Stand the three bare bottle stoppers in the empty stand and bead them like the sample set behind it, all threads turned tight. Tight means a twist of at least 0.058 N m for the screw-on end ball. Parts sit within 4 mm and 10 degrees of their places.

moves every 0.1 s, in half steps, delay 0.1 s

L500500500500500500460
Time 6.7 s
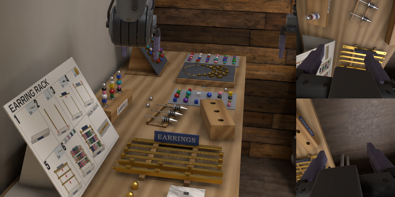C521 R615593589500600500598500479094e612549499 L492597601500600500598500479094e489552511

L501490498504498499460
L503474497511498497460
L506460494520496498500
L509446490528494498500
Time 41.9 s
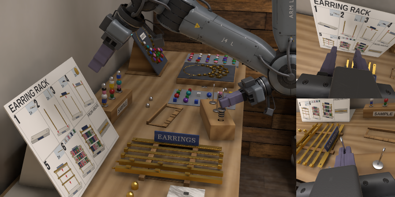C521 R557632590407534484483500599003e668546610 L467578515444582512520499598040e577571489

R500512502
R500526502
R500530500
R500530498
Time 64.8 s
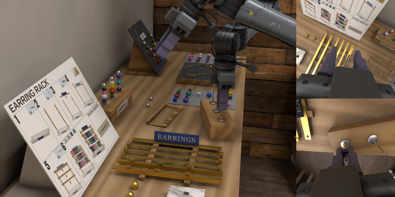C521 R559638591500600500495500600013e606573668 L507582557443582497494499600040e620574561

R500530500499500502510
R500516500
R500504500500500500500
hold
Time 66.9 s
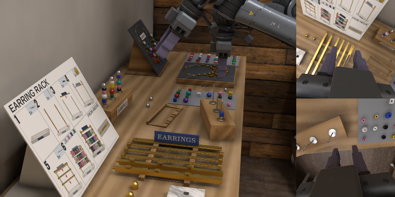C521 R565625639500600500513500599030e634573698 L507582557443582497494499600040e620575561

R508582556500508500500
R504588541502508501500
R502584534502506501500
R502566521
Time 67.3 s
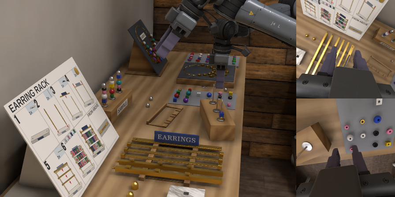C521 R567642653500600500520500598030e641571701 L507582557443582497494499600040e620575561

R503546508
R499522502
hold
R500500500
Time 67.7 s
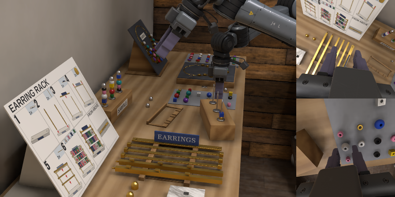C521 R567653656500600500521500598030e640571701 L507582557443582497494499600040e620575561

hold
R500502500
R500514500
R501526498
R501530498
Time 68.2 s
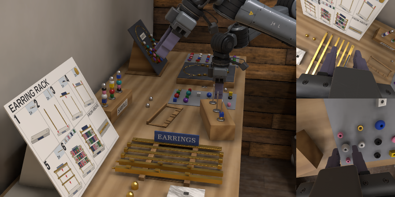C521 R567654656500600500521500598030e640571701 L507582557443582497494499600040e620575561

R500526500
R500514500
hold
hold
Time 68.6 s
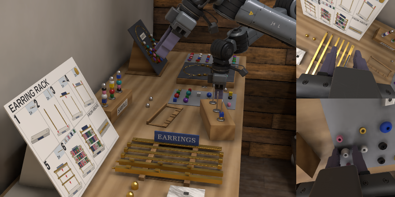C521 R567659655500600500521500598030e638571700 L507582557443582497494499600040e620575561

R500500500500500500484
hold
hold
hold
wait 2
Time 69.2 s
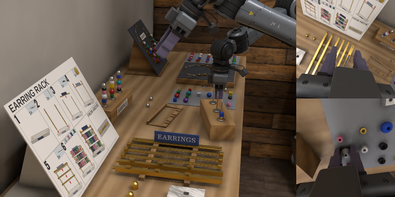C521 R567659655500600500521500598020e638571700 L507582557443582497494499600040e620575561

hold
hold
R500474500500498500494
R499446497
R499424488500494500500
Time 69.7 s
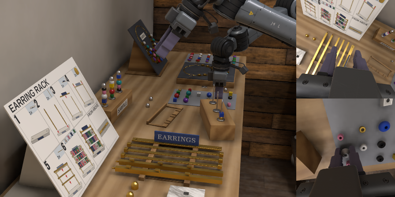C521 R567655655500600500520500598019e639571701 L507582557443582497494499600040e620575561

R499410478500492500500
R497406468500490500500
R494406460501490498500
R491416446501490498500
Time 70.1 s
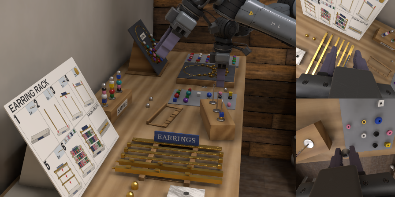C521 R566636650500600500513500599019e641571702 L507582557443582497494499600040e620575561

R491430428500492500500
R489452412500492500500
R489474403500490500500
R489490398498490499500
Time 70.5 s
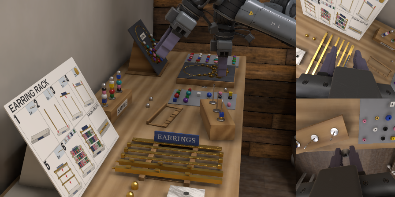C521 R564622633500600500507500600019e630574697 L507582557443582497494499600040e620575561

R489496397498490499500
R487498396500490500500
R487500398500490500500
R488500400498492499500
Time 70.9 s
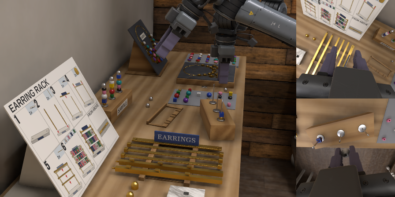C521 R561621610500600501499499600019e617576684 L507582557443582497494500600040e620575560

R492500406
R493506431500498500500
R494512460500498500500
R497510483
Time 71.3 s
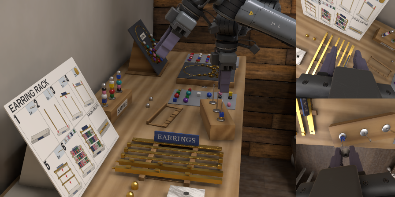C521 R559622592500600501495499600019e607573669 L507582557443582497494500600040e620575560

R500502496
hold
hold
R502514501
R502528501
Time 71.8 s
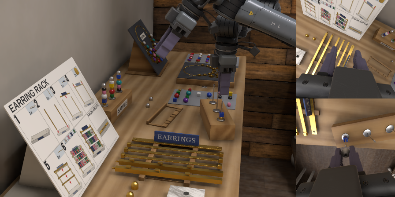C521 R559623591500600500495500600019e606573668 L507582557443582497494499600040e620575561

R500528500
R500522500
R500534500
R500550500
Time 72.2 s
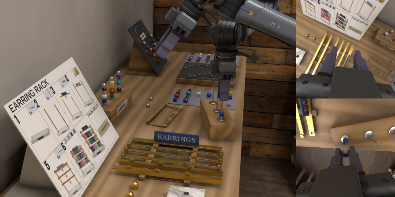C521 R559629591500600500495500600019e606573668 L507582557443582497494499600040e620575561

R500548500
R500538500497500501510
R500522500
R500506500500500500500
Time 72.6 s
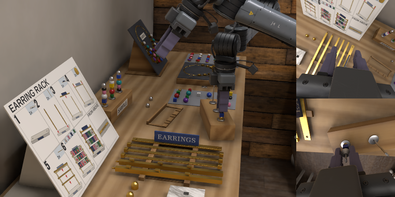C521 R559639591500600500495500600019e606573668 L507582557443582497494499600040e620575561

R500500500
hold
hold
hold
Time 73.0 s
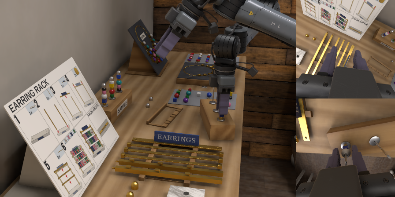C521 R559639591500600500495500600029e606573668 L507582557443582497494499600040e620575561

hold
R500474500500492500500
R501446503500482500500
R503428517500468500500
R510426537500456500494
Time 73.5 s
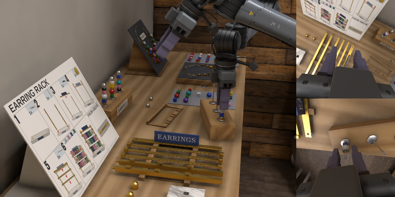C521 R560634591500600500489500599029e606573669 L507582557443582497494499600040e620575561

R519452565500452500500
R526486593502452501500
R530500605503452499500e572506561
R530502603501452498500e577498552
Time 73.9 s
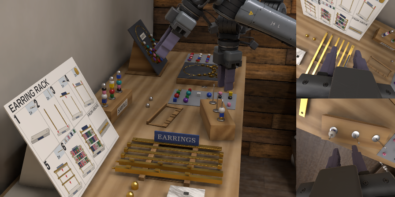C521 R563623605500600499455500589026e616575678 L507582557443582497494499600040e620575561

R529504601500452500500e577492552
R529508603502452501500e576488551
R528522600502452501500e567486552
R527540591501454498500e553482552
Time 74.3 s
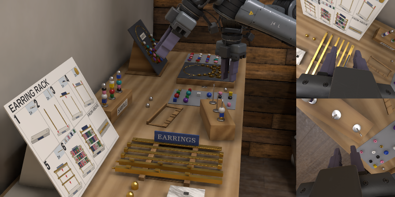C521 R570624628500600500425500567023e633574690 L507582557443582497494499600040e620574561

R522562578501454498500e528484559
R518578567500454500500e498488569
R514584557500462500500e469492578
R512584547500472500500e453490580
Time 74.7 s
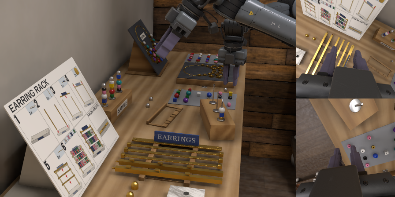C521 R575637646500600500407500536023e640570703 L507582557443582497494499600040e620574561

R508568530500482500500e456492559
R505548513500492500500e468494532
R501526503
hold
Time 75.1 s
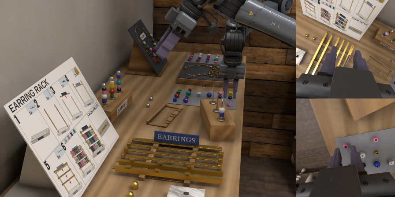C521 R577652653500600500402500521023e630569716 L507582557443582497494499600040e620575561

hold
hold
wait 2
R500514500
R500528500
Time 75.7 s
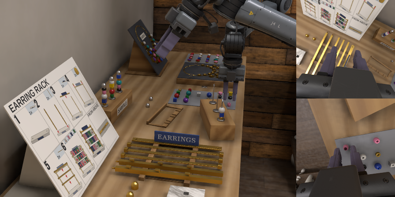C521 R577653653500600500402500521023e630569717 L507582557443582497494499600040e620574561

R499532502
R502526501
R502514501
R500504500
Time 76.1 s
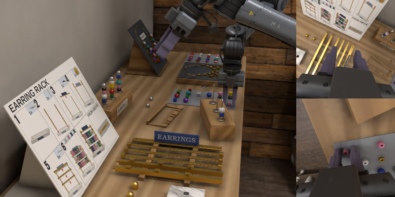C521 R577659653500600500402500521023e626569718 L507582557443582497494499600040e620574561

hold
R500500500500500500485
hold
hold
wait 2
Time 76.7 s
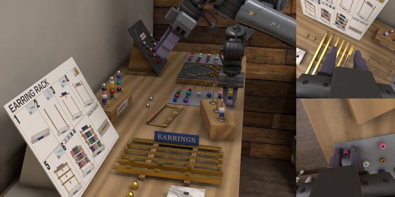C521 R577660653500600500402500521023e626569718 L507582557443582497494499600040e620574561

hold
hold
hold
Re509502495
Re526502485
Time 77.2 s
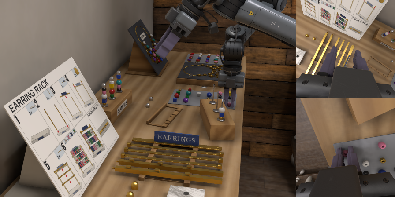C521 R577660653500600500402500521013e627569717 L507582557443582497494499600040e620575561

R501500498e538502478
Re538502478
Re537502477
Re533500475
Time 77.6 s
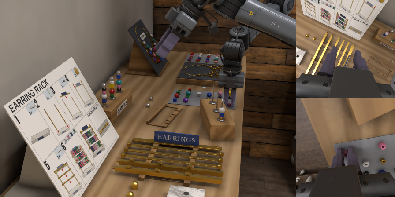C521 R577660653501600500402501521013e633569713 L507582557443582497494499600040e620574561

R500494500e530498478
R500472500500498500500e523496493
R498446495500494500500e516496503
R494426484502492501500e511498500
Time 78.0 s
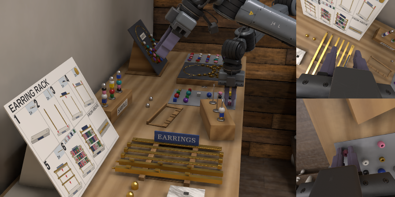C521 R577657653500600500402501521013e640569709 L507582557443582497494499600040e620574561

R492414470500492500500e504500491
R490410458500492500500e495506482
R484414453500490500500e485512474
R483422440500490500500e473518462
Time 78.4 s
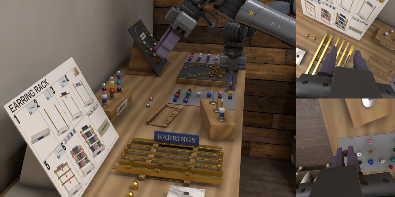C521 R575639647500600500401500515013e641569708 L507582557443582497494499600040e620574561

R480434427500490500500e460520453
R473450418500490500500e447522443
R475468410501492498500
R474484405500492500500
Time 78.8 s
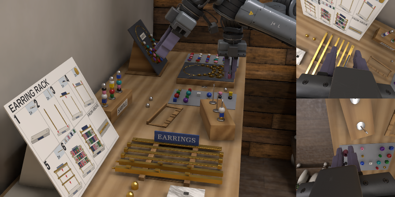C521 R571624632500600500400500507013e632573698 L507582557443582497494499600040e620575561

R472494402498490499500
R473500403498490499500
R473500403500492500500
R474500407499494502500
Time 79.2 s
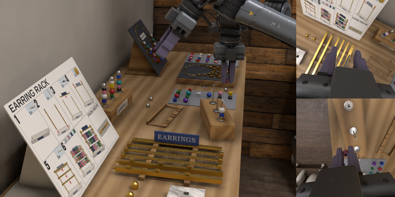C521 R565622610501600500400501500013e619576682 L507582557443582497494500600040e620575560

R476500417497494501500
R484508442
R491512467
R495508487500500500500
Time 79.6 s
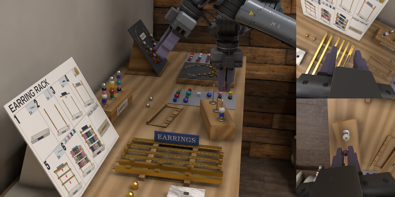C521 R560622592500600500400500495013e608573668 L507582557443582497494500600040e620575560

R499502497
hold
hold
R500514500
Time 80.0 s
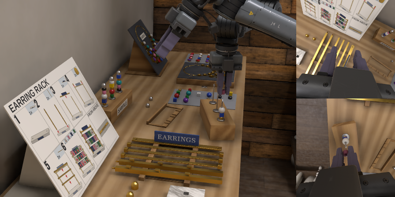C521 R559623591500600500400500495013e607573667 L507582557443582497494499600040e620575561

R501526498
R500526500
R500522500
R500524500
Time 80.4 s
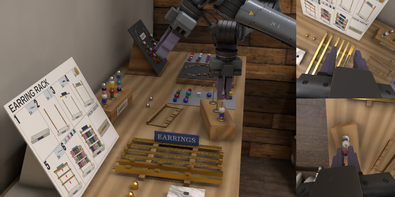C521 R559628591500600500400500495013e607573667 L507582557443582497494499600040e620575561

R500530500
R500528500
R500522500500500500510
R500512500
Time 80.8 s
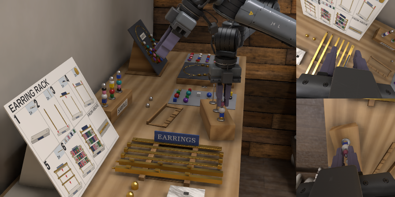C521 R559634590500600500400500495013e606573668 L507582557443582497494499600040e620575561

hold
R500500500
hold
hold
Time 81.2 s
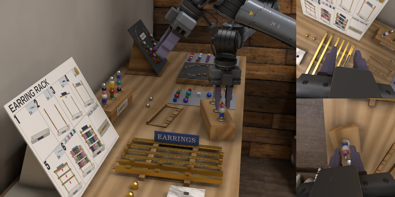C521 R559635591500600500400500495023e605573668 L507582557443582497494499600040e620575561

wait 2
R500474500500510500500
R502450505500522500503
R509446533500538500500
R517454565500552500500
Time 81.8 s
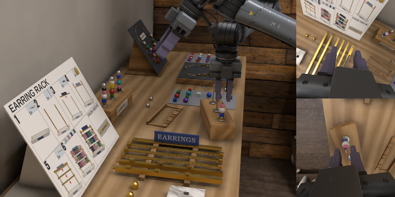C521 R560628592500600500400500507023e607573668 L507582557443582497494499600040e620575561

R524474589500558500500
R526492599500560500500
R528500604501560498500
R528502604501558498500
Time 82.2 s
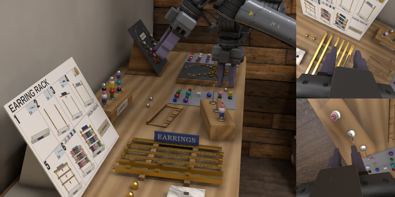C521 R565623612500600499413500550026e616576683 L507582557443582497494499600040e620575561

R527506602502558501500
R528512600502558501500
R528520600500558500500
R527532597500558500500
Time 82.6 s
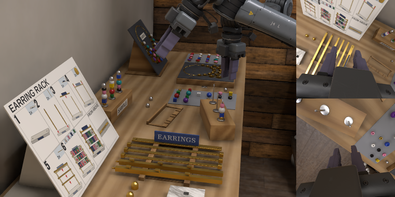C521 R571625634500600500444500583026e627573702 L507582557443582497494499600040e620575561

R525544592500558500500
R521552586500556500500
R522558582500558500500
R521562580502556501500
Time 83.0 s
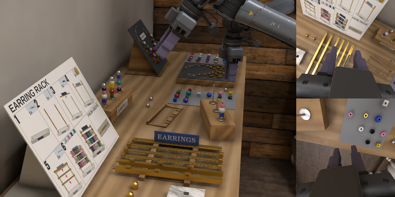C521 R576635655500600499486501599026e645567709 L507582557443582497494499600040e620575561

R519564579502546501500
R517560574502534501500
R515554549500520500500
R507544523500510500500
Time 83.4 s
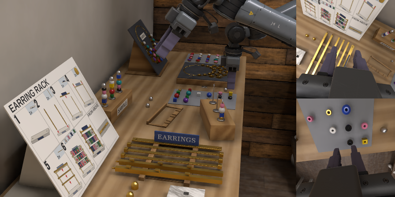C521 R581648672500600500518500598026e662562695 L507582557443582497494499600040e620575561

R501524507
hold
hold
R501500498
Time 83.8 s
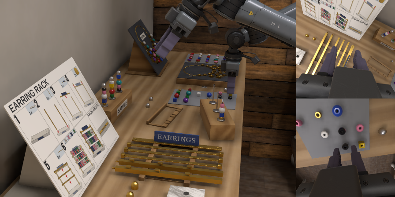C521 R581653674500600500521500598026e663562689 L507582557443582497494499600040e620575561

hold
hold
R500516500e495502487
R500530500e491506481
R499532497e489506484
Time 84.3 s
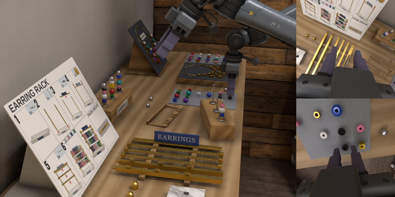C521 R582655674500600500521500598026e662562688 L507582557443582497494499600040e620574561

R498526499
R500516500
hold
hold
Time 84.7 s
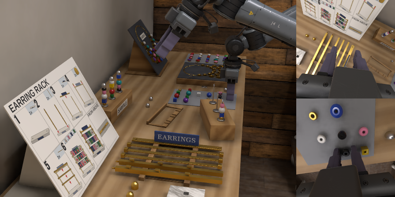C521 R581660673500600500521500598026e661563685 L507582557443582497494499600040e620574561

R500498500500500500484
hold
R500500500
hold
hold
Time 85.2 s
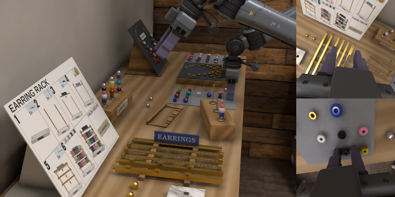C521 R582660673500600500521500598026e661563685 L507582557443582497494499600040e620574561

hold
hold
hold
R498474499
R496448494500498500500
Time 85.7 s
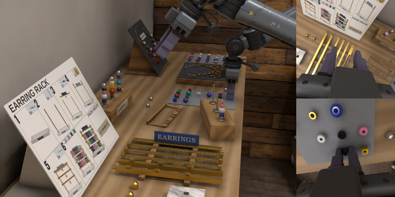C521 R582660673500600500521500598016e661563685 L507582557443582497494499600040e620574561

R491434472500494500500
R484428447500492500500
R481428430500492500500
R479432425500492500500
